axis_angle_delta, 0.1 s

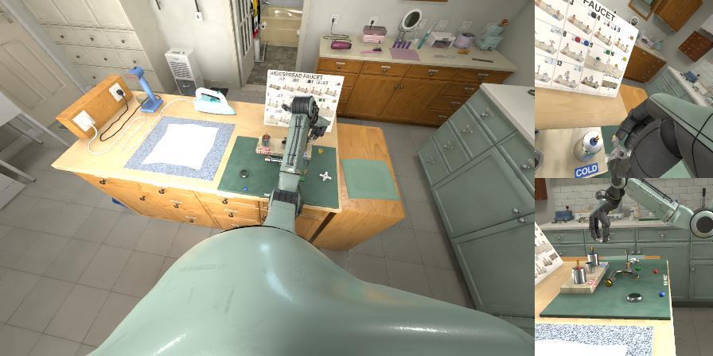R 687 -330 157, -1 1 -100, 49 -87 -1, 28, tips 20 32 149, 31 80 150, 8 78 150, -13 52 67. Camera 100 -13 762, 55 -10 -83, -18 -98 0

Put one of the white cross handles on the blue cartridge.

position: 3.4 0.0 -0.3; rotation: -0.11 -0.16 -0.98 2.8; gripper: 1.4; thumb: 0.1 1.0 -0.2; index: 0.0 -0.6 -0.1; middle: 0.0 -0.5 -0.2; ring: 0.0 -0.1 0.0
